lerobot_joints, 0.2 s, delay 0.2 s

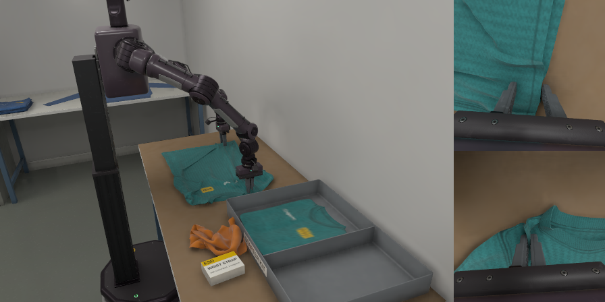R joints 64 29 -121 50 -42 7 29, 500 -306 815, -1 0 -100, -100 -2 1, 4. L joints 55 9 -101 9 -52 12 98, 551 275 814, 0 -6 -100, -3 100 -6, 41. Torso joints 937. Base. Camera 14 -1662 1645, 25 88 -40, 95 -30 -5
{"right_j1.pos": 63.9, "right_j2.pos": 28.9, "right_j3.pos": -121.1, "right_j4.pos": 50.1, "right_j5.pos": -41.9, "right_j6.pos": 6.8, "right_j7.pos": 29.4, "right_grip.pos": 4, "left_j1.pos": 55.3, "left_j2.pos": 9.4, "left_j3.pos": -100.5, "left_j4.pos": 9.1, "left_j5.pos": -52.5, "left_j6.pos": 12.0, "left_j7.pos": 97.9, "left_grip.pos": 37, "t1.pos": 936.9, "forward.pos": 0.0, "left.pos": 0.0, "turn_left.pos": 0.0}

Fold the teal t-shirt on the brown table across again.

{"right_j1.pos": 63.6, "right_j2.pos": 28.6, "right_j3.pos": -121.2, "right_j4.pos": 49.5, "right_j5.pos": -41.8, "right_j6.pos": 7.0, "right_j7.pos": 29.4, "right_grip.pos": 2, "left_j1.pos": 55.4, "left_j2.pos": 8.9, "left_j3.pos": -104.5, "left_j4.pos": 9.2, "left_j5.pos": -51.4, "left_j6.pos": 15.9, "left_j7.pos": 100.8, "left_grip.pos": 21, "t1.pos": 936.6, "forward.pos": -0.1, "left.pos": -0.2, "turn_left.pos": 0.0}
